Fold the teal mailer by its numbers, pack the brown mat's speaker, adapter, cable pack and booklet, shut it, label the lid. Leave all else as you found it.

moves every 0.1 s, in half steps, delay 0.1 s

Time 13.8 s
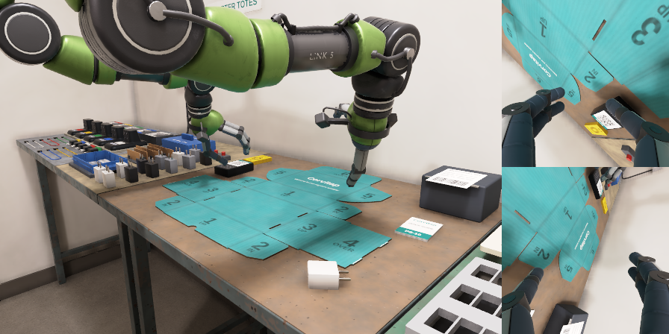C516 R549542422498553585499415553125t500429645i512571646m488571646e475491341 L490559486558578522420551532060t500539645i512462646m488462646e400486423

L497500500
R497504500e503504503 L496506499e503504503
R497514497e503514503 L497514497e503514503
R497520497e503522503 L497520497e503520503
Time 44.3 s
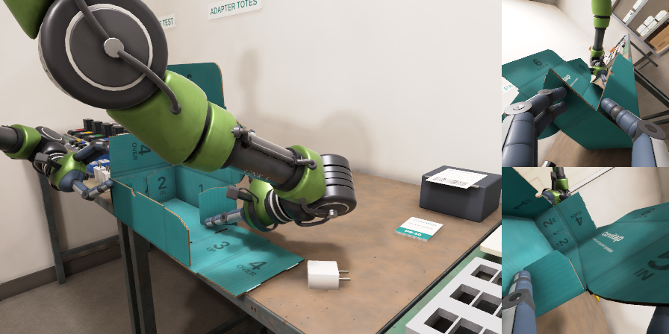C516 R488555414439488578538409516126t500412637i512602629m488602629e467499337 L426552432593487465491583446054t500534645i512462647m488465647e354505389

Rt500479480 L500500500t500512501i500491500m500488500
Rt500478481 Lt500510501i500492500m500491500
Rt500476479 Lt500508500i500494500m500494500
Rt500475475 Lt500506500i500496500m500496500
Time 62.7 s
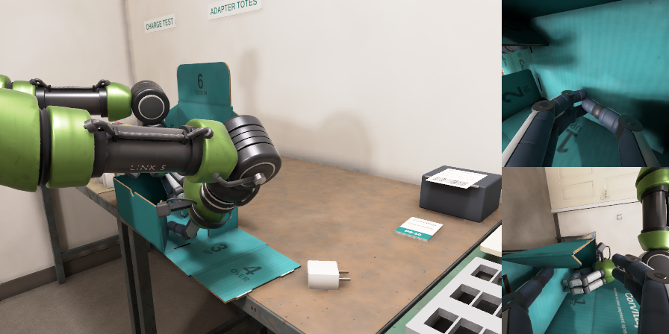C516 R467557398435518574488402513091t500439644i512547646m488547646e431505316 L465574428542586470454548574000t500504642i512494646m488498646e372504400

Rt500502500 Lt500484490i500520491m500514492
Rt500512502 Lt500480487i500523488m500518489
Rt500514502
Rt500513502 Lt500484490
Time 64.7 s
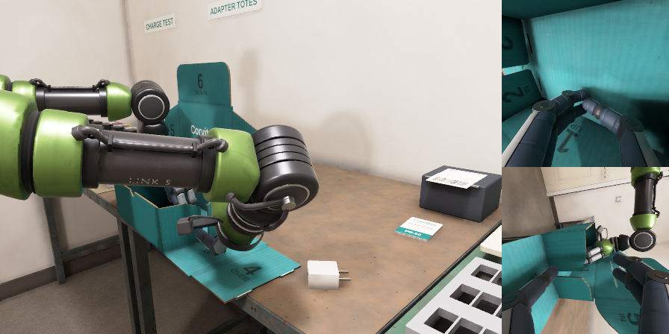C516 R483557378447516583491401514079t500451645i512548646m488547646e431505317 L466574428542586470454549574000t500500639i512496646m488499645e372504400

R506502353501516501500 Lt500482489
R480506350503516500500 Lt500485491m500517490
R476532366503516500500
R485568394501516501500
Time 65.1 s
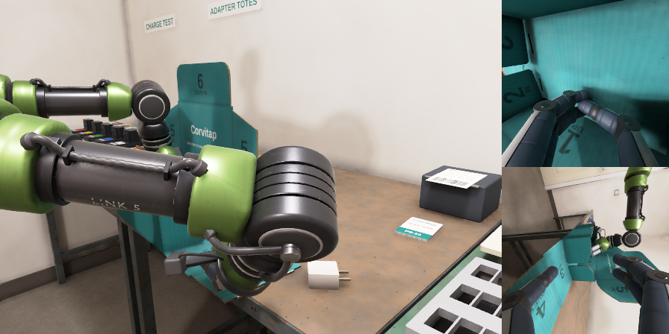C516 R482559356455515588493401513079t500451645i512548646m488547646e425505320 L466574428542586470454549574000t500498639i512497645m488500644e372504400

R512584447501514501500 Lt500485491m500518490
R543576505501514501500 Lt500488493i500519491m500515492
R553532534500512500500 Lt500494497i500514494m500510495
R543482539 Lt500499500i500510497m500505498
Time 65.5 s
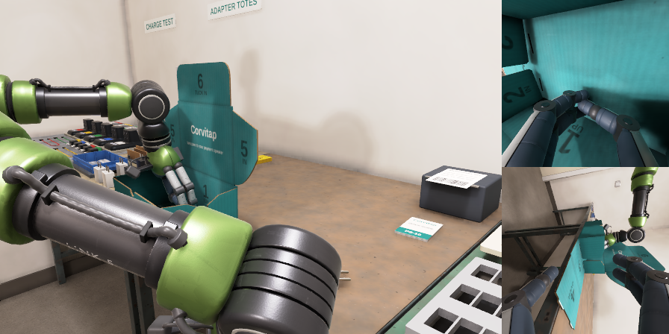C516 R487569354460513591495401512079t500451645i512548646m488547646e432505320 L466574428542586470453548574000t500499639i512496645m488500645e372504400

R526438533501504501500 Lt500505502i500505499m500501500
R511414535504502501500 Lt500509504i500501501m500497502
R497402547509498503500
R484394560511494505500 Li500502500
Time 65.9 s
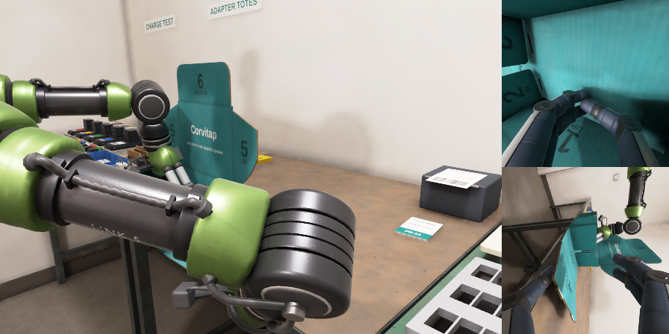C516 R490556361462512592495401511080t500450645i512548646m488547646e429505319 L466574428542586470453548574000t500504642i512495646m488497646e372504400

R467396574513490507500 Lt500505502
R449404584513488507500 Lt500498499i500507498m500504498
R434424595513488507500 Lt500487493i500515493m500512493
R424446599513490507500 Lt500478487i500523488m500520488
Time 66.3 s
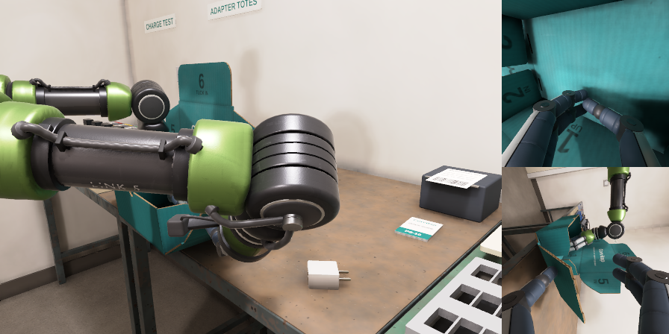C516 R482542374456505590498400504080t500451645i512548646m488547646e423505318 L466574428542586470454548574000t500502641i512496646m488499645e372504400

R425474592511494505500t500501500
R432502576 Lt500483490
R450514552 Li500521489
R468514530
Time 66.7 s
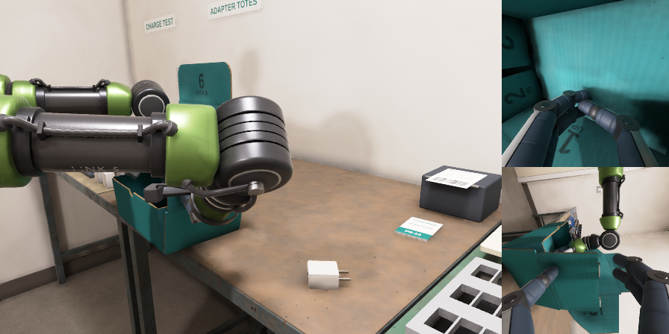C516 R473541384454501589500400501079t500451645i512548646m488547646e418504314 L466574428542586470454548574000t500498639i512496645m488500645e372504400

Lm500518490
hold
Lt500491494i500517492m500513493
Lt500496498i500512495m500508496
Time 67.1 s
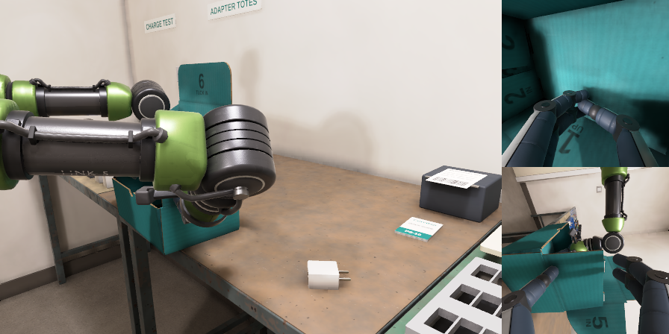C516 R472542386454500589500400500079t500452645i512548646m488547646e417503313 L466574428542586470453548574000t500499640i512496645m488500645e372504400

Lt500502501i500507498m500503499
R499510507494500494500 Lt500507503i500502500m500498501
R496526516484502488500t500499501 Lt500508503i500501500m500497501
R496542524473504479500 Li500502500
R495552528467504474500t500500501i500499500m500499500
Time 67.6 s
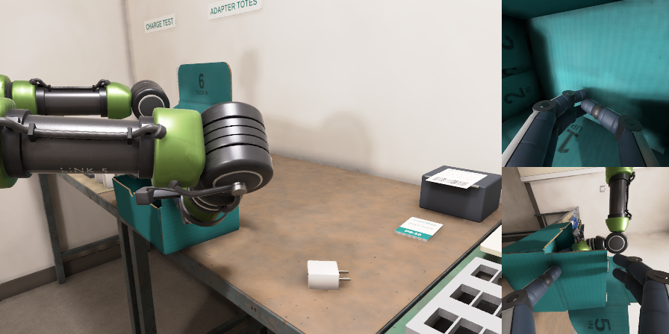C516 R471545388455511589494401509066t500464645i512548646m488547646e416503312 L466574428542586470454548574000t500504642i512495646m488498646e372504400

R493552530463504470500t500496500i500494500m500495500
R492546531458502465500t500490500m500493500
R489540531454500464500t500481502i500484501m500495500 Lt500492496i500510496m500508496
R488534530451498464500t500475504i500474501m500495500 Lt500482490i500518491m500516491
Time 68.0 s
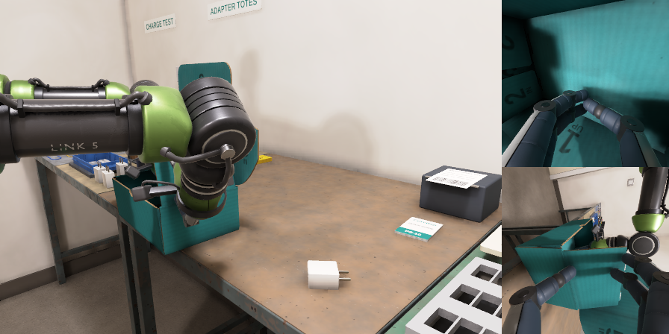C516 R470550390458533585479406527056t500481640i512562645m488545646e415502307 L466574428542586471454548574000t500505642i512496646m488497646e372504400

R488532530450498463500t500468505i500467500m500493500 Lt500478487i500521489m500520489
R488536530451498464500t500462505i500461499m500491500
R489540528451498464500t500458505i500456498m500489501 Lt500484490
R489544528453498466500i500462500m500494501
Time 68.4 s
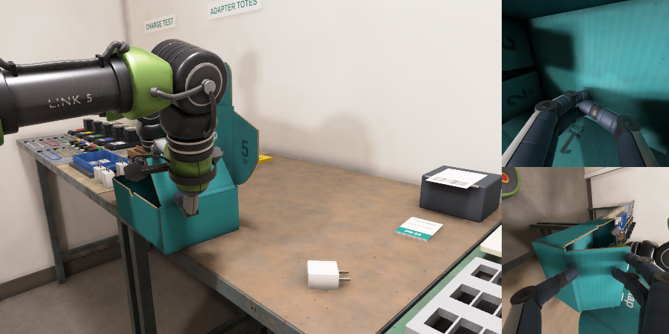C516 R468551392467561572462422549055t500482640i512563645m488545646e419502302 L466574428542586471454548574000t500499639i512498645m488500644e372504400

R492550526453498468500t500474506i500491502m500493501 Lt500484491i500520489
R506504506500500500500t500479506i500497501 L504504504500500500500m500517490
R506500503509500508500t500480506i500504500m500495500 Lt500485490
Rt500481507i500499500m500499500 L504504504500500500500i500519490m500516491
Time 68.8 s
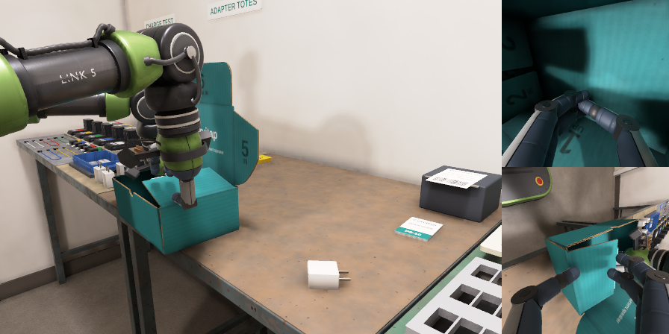C516 R468551393471571564457430557049t500481641i512557647m488538647e423503302 L466574428542586471454549574000t500499640i512499645m488500644e372504400

Rm500499499
Rt500485504i500494500 Lt500486490
R501508504t500481504i500493500 Lt500487490i500516491m500515491
R504502501t500472503i500491499m500506500 L499506501t500492494i500512494m500510494
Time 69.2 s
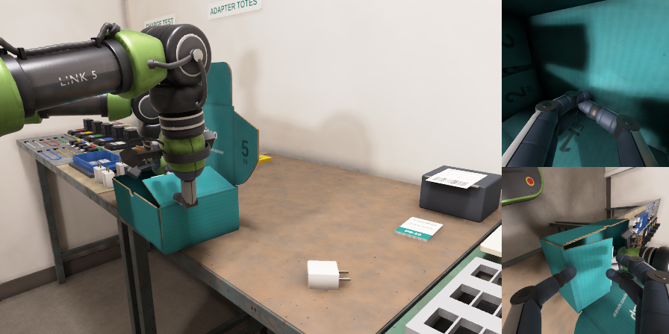C516 R468550393470570565457429556048t500478642i512550647m488537646e422503302 L466574428543586471454549574000t500499639i512499644m488500644e372504400

R508492494501500499500t500468503 L499510501t500497498i500507497m500505497
R514486488t500464503 Lt500503501i500502500m500501500
R515492487t500464501i500498500m500502500 Lt500509503i500497502m500495502
R513500490t500468499 Lt500508503i500497502m500495502
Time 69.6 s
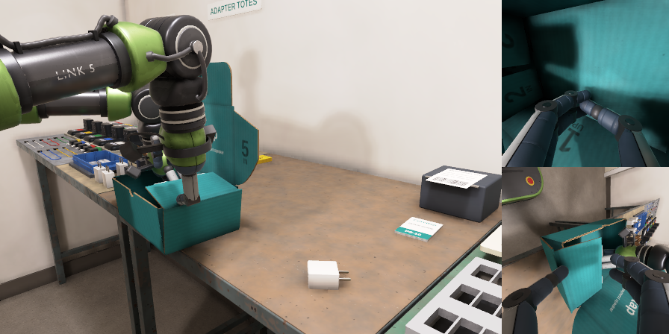C516 R469547392471570565457430556066t500460645i512544646m488543646e421503302 L466574428543586471454549574000t500502640i512499645m488499645e372504400

Rt500473498 Lt500507503i500497502m500496502
hold
Rt500490500 Li500496502
Rt500501501 Lm500501500
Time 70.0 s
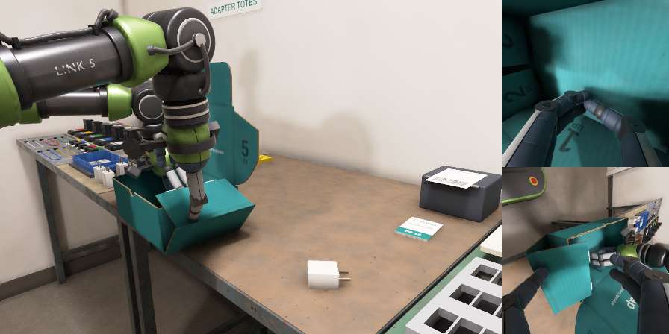C516 R471547390472571564456431558095t500431642i512543647m488543646e421503302 L466574428542586470454548574000t500507642i512499644m488495647e372504400

Rt500510503 L499510499t500492496i500505498m500510495
Rt500516504 Lt500482490i500513493m500518490
Rt500520504 Lt500478487i500517491m500520488
Rt500521503 Lt500481489
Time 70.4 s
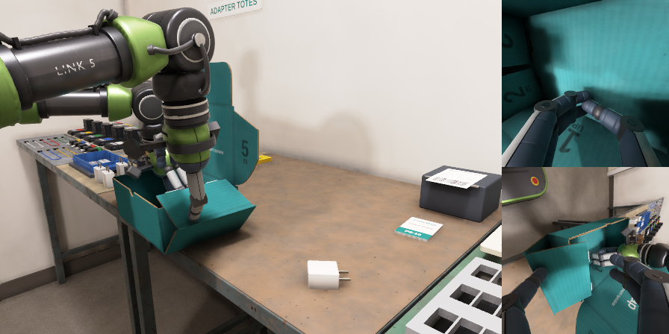C516 R471547390472572564456431558085t500441645i512543647m488543646e421503302 L466574428542586470454549574000t500501639i512499643m488500644e372504400

Rt500519502 Li500517492
Rt500513500 Lt500484491
Rt500507500 Lt500484491
Rt500501500 Li500518491
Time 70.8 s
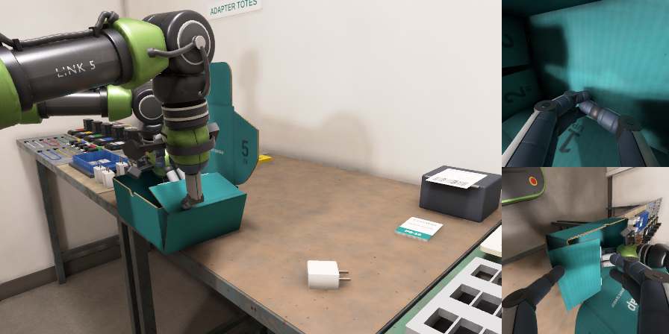C516 R470547391471571565457430557062t500464645i512543647m488543646e421503302 L466574428542586470454549574000t500500639i512499644m488500644e372504400

Rt500497500 Lt500485491i500517492m500515491
Rt500494500 Lt500491495i500512495m500511495
Rt500492500 Lt500496499i500508498m500506498
Rt500491501 Lt500502501i500503500m500501500
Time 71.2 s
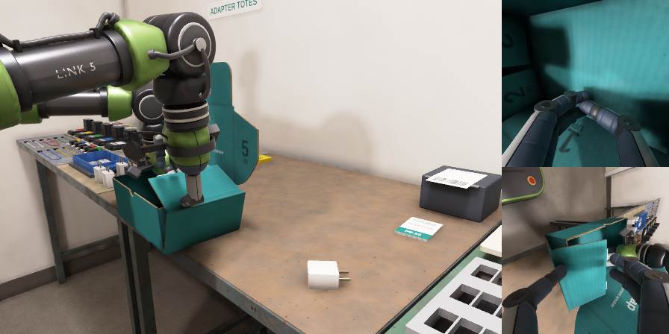C516 R470547391471570565457430556062t500464645i512543647m488543646e421503302 L466574428542586470454549574000t500500640i512499644m488500645e372504400

R500504503t500490501 Lt500508503i500498502m500497501
Rt500490501 Li500498502m500497501
Rt500489501 Li500498502
Rt500489500 Lt500505502
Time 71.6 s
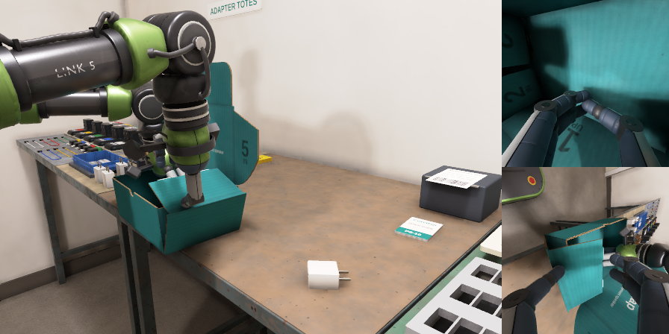C516 R470547391471570565457430556066t500460645i512543647m488543646e421503302 L466574428542586470454549574000t500505641i512498644m488497646e372504400

Rt500489500
Rt500490500
Rt500491500 Lt500495498i500504499m500506497
Lt500485492i500512494m500514492
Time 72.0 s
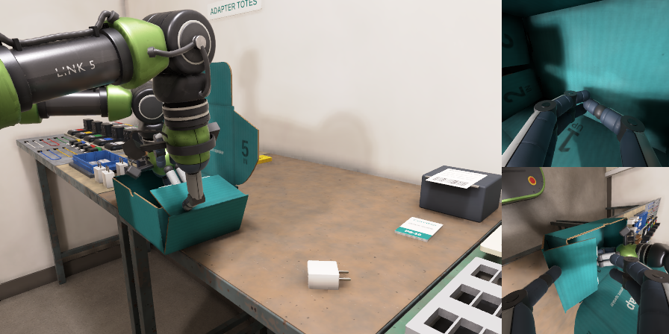C516 R470547391471570565457430557071t500455645i512543647m488543646e421503302 L466574428542586470454549574000t500506642i512498644m488497646e372504400

Lt500478486i500518490m500520488
Lt500480488i500518491
Rt500494501 Lt500483490m500517490
Rt500495501
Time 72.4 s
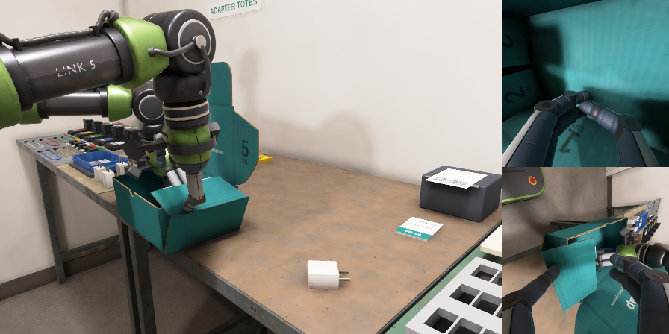C516 R471547390471571565457430557072t500454645i512543647m488543646e421503302 L466574428542586470454549574000t500500639i512499643m488500644e372504400

R500502503
R506488497t500496501 Lt500484490
R514480488 Lt500484491m500516491
R524484476t500498500 Lt500490495i500512495m500511494
R530502465t500501500 Lt500496498i500508498m500507497
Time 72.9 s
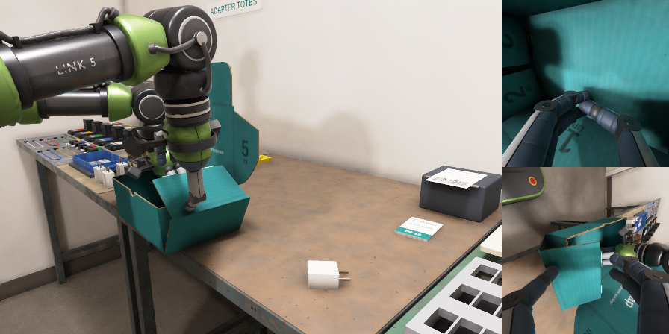C516 R472545389471570565457430556076t500450646i512543647m488543646e420503303 L466574428542586470454549574000t500500640i512499644m488500644e372504400

R528532466t500504499 Lt500501501i500503500m500502500
R518556476t500505499 Lt500507503i500498502m500497502
R503568494 L499510499t500507503i500498502m500497501
R489562514t500503500 Li500498502
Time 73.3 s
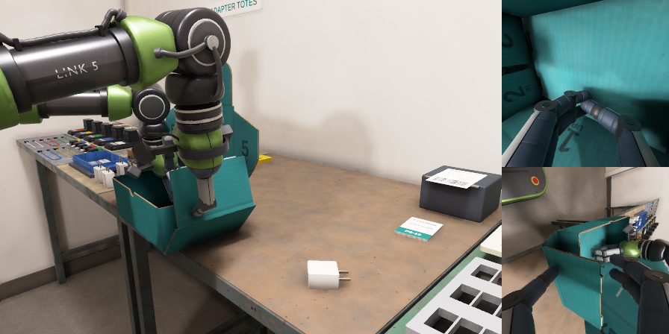C516 R475550385470569565457429556072t500454645i512543647m488543646e418503304 L466574428542586470454549574000t500503641i512498644m488498646e372504400

R475544532
R461534546499500501500t500501501i500498500m500498500
R456530557493498499500
R460524559484496493500t500502501i500499500m500499500 Lt500496498i500501500m500505498
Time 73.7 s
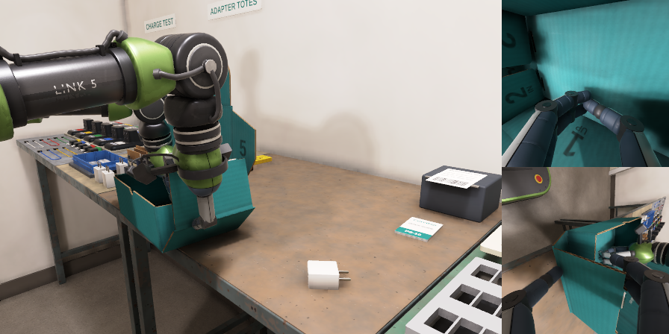C516 R473556388471571564457431558068t500457645i512543647m488542646e421503302 L467574428542586471454548574000t500506642i512499644m488496646e372504400

R467514546471494484500t500511500i500497500m500496500 Lt500486492i500510495m500514493
R474512539467496479500t500516499i500496500m500494500 Lt500479486i500518490m500520488
R481510529474496484500t500518499i500495500 Lt500481488
Rt500519499i500495500m500493500 Lt500483490m500517490
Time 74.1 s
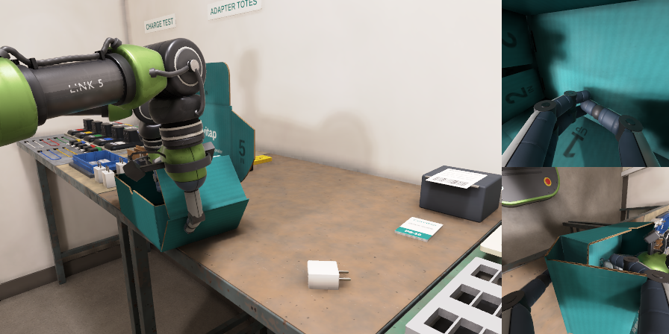C516 R468558394478584550449446567073t500452645i512542646m488543646e428504304 L467574428543586471454549574000t500500639i512500643m488501644e372504400

Rt500520499i500494500 Li500517492
Ri500494500m500493500 Lt500484491
Rt500521498i500494500
R495506509504500504500t500522498i500494500m500493501 Lt500487493i500514494m500514493
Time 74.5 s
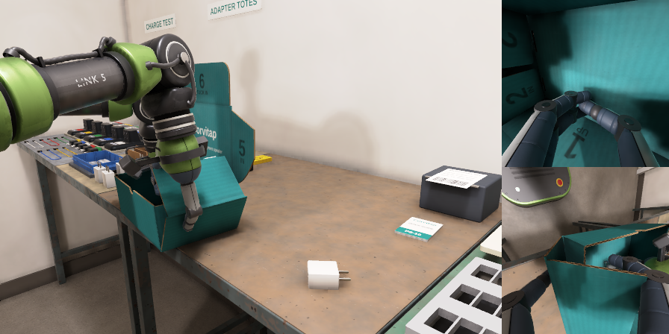C516 R468558395480586547447450569071t500452645i512541646m488541645e429504305 L467574428543586471454549574000t500500639i512500643m488500644e372504400

Rt500523498m500492501 Lt500493497i500510497m500509496
Lt500498499i500505499m500504498
Rt500524497i500493500m500491500 Lt500504502i500500501m500499500
R495502509t500516499i500496500m500494500 Lt500507503i500497502m500497501
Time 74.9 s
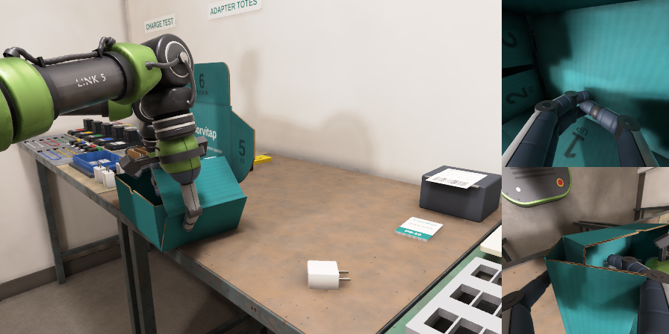C516 R468558394481586547447450569070t500453645i512539646m488541646e429504305 L467574428542586471454548574000t500501641i512499644m488499645e372504400

R494494506507500507500t500504500i500499500m500499500 Lt500507503i500497503
R496484504514500511500t500499500i500502500m500502500 Li500497503m500498501
R496474504524502518500t500499500i500503500m500503500
R499466501534502525500t500502500i500502500m500502500 Lt500505502i500497502
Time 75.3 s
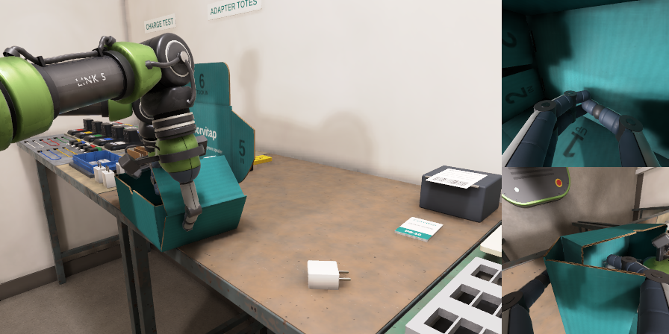C516 R467557395478584550448447567075t500449644i512540645m488541645e428504304 L466574429542586470454549574000t500504642i512498644m488498646e372504400

R501458496546504533500t500502500i500502500m500502500
R508456489556504540500t500496501i500512501m500510501 Lt500502501i500499502m500500499
R512462481565506545500t500487501i500522501m500520501 Lt500492496i500508497m500509495
R517470477569506547500t500477500i500527501m500522501 Lt500482489i500516492m500517490
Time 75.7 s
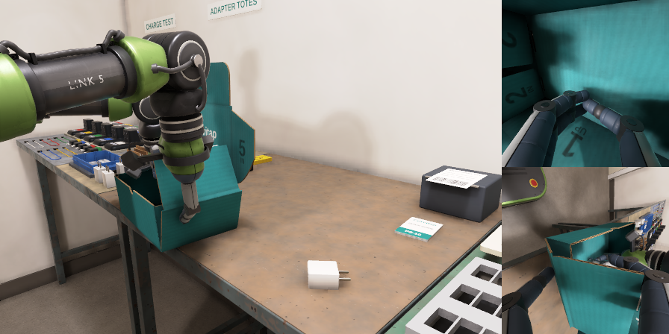C516 R467551395466565568461425553086t500444645i512547646m488548646e420503303 L466574429542586470454549574000t500505642i512498644m488497646e372504400

R518478476570508548500t500479499i500521500m500517501 Lt500479487i500518490m500519489
R519484477567508545500t500486499m500513500 Lt500481489i500518491
R518490481563508541500t500493499 Lt500483490
R514494486554506536500t500498500
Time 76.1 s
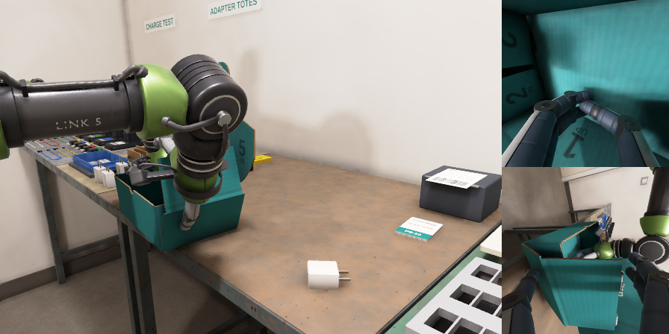C516 R470547391457522587487403518126t500419643i512572646m488571647e416503309 L467574428542586470454549574000t500500640i512499643m488500644e372504400

R508496489544504529500t500501501
R504498493532504522500 Lt500483490i500518491m500517490
R503498497520502514500t500504502 Lt500487492i500515493m500514492
Rt500505502 Lt500493496i500510496m500510495
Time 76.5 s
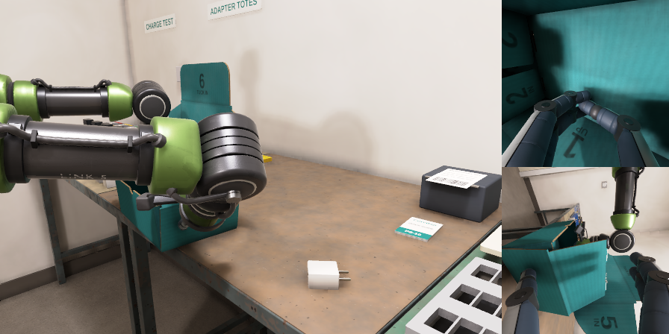C516 R471546390457499590501400499126t500418643i512572647m488573647e418503312 L467574428542586470454549574000t500499640i512499643m488500644e372504400

Rt500506502 Lt500499499i500506499m500505498
Rt500506502 Lt500504502i500501501m500500501
Rt500506502 Lt500507504i500498503m500497502
Rt500506502 Lt500506503
